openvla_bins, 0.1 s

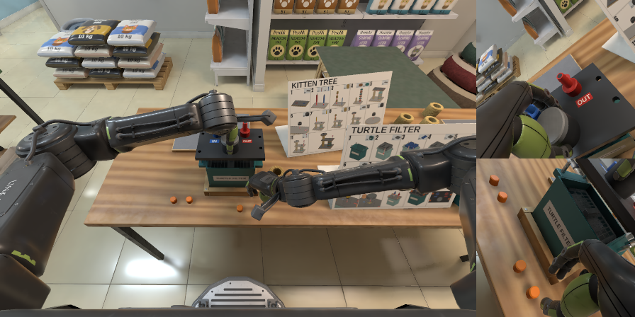R 64 128 647, 0 62 79, -57 -65 51, 35, tips 15 22 125, 23 72 125, 6 72 125, -10 41 66, -21 39 60. L -23 -48 602, 1 61 79, 0 79 -61, 43, tips 15 -15 124, 24 -73 126, 5 -73 126, -10 -42 56, -22 -42 51. Base. Head 0 52. Camera 677, 0 -61 -79

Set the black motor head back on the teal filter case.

128 132 132 128 128 128 93 128 128 128 128 128 128 128 128 128 128 128 128 128 128 128 128 128 128 128 128 128 75 128 128 128 128 128 128 128 128 128 128 128 128 128 128 128 128 128 128 128 128
